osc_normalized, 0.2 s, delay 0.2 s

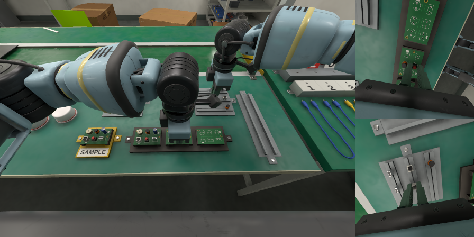R 604 -141 34, 0 1 -100, -100 -1 0, 11. L 419 -3 43, 0 0 -100, -100 -2 0, 15. Base. Head 0 54. Camera 231 0 399, 58 0 -81, 0 -100 0

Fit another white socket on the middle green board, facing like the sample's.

[-0.116, 0.101, 0.085, -0.013, 0.000, 0.484, 0.84, 0.080, 0.118, 0.017, 0.000, 0.000, 0.000, 0.49, 0.000, 0.000, 0.000, 0.000, 0.000]
